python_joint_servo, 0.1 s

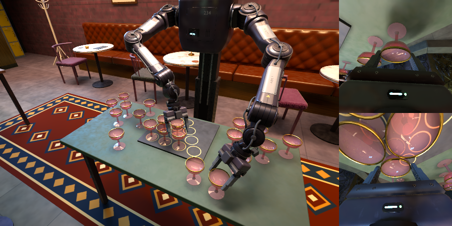R joints 70 16 -108 81 -39 -19 94, 497 51 847, 25 32 -91, -80 60 0, 87. L joints 61 35 -84 40 -40 16 50, 664 297 836, 38 -37 -85, 70 72 0, 79. Torso joints 834. Base. Camera 1124 351 1399, -74 -41 -53, -48 88 -2
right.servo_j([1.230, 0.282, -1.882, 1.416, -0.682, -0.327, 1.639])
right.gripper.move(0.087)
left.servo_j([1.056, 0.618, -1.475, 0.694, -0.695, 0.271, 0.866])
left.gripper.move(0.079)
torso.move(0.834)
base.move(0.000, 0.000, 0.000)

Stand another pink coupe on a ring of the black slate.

right.servo_j([1.232, 0.282, -1.880, 1.419, -0.687, -0.328, 1.642])
left.servo_j([1.055, 0.626, -1.472, 0.708, -0.697, 0.266, 0.869])
left.gripper.move(0.069)
